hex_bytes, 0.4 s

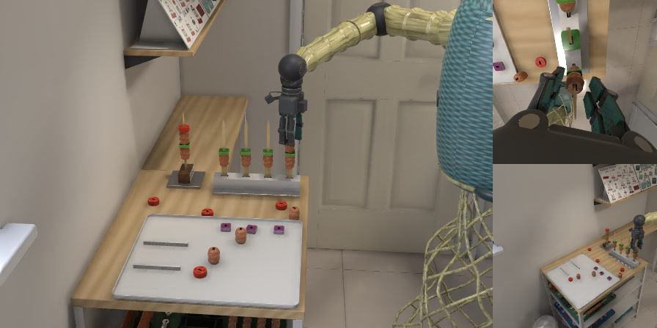R 139 854 1996, 0 100 0, 46 0 89, 46. Base. Camera 1049, 0 43 90, 100 0 0

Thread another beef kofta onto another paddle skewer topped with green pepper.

7F37384378088077C996B800800800
